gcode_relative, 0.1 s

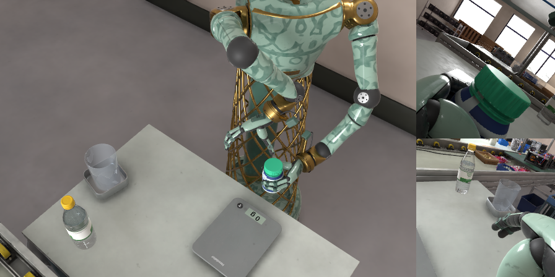R 344 -149 194, 43 -11 -90, -23 -97 1, 81, tips 13 -22 96, 18 101 97, 3 102 98. L 344 -94 72, -17 -98 -13, -98 17 -4, 37, tips 13 -16 103, 17 -67 104, 4 -65 104. Camera 1086 -331 1182, -63 6 -78, 10 99 -1

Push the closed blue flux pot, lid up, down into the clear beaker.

T1 G91 G1 X2.2 Y18.6 Z-1.5 A0.2 B0.8 C0.2 S80.6
T2 G91 G1 X0.0 Y0.5 Z0.1 A0.0 B0.0 C0.0 S22.8
